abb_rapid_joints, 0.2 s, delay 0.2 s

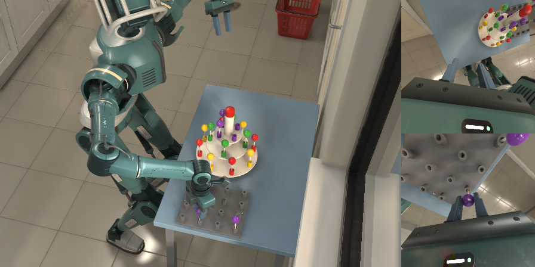R joints 102 65 -117 97 -87 74 -23, 452 -377 79, 0 0 -100, 79 -61 0, 26. L joints 113 83 -65 133 -59 96 -144, 294 259 353, 31 -29 -91, -42 -90 15, 44. Torso joints 334. Base. Camera 821 -1385 1577, -24 65 -72, 93 36 2
T_ROB_R: MoveAbsJ [102.2,65.5,-117.0,97.2,-86.8,73.7,-22.5], vmax, fine, tool0;
T_ROB_R: g_MoveTo 26.1;
T_ROB_L: MoveAbsJ [113.0,83.1,-65.0,133.3,-58.8,96.4,-143.8], vmax, fine, tool0;
T_ROB_L: g_MoveTo 44.1;
Set_torso [334.1];
Set_base [0.0,0.0,0.0];

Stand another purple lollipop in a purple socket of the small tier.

T_ROB_R: MoveAbsJ [105.1,66.2,-115.2,98.0,-85.5,78.2,-22.6], vmax, fine, tool0;
T_ROB_R: g_MoveTo 1.1;
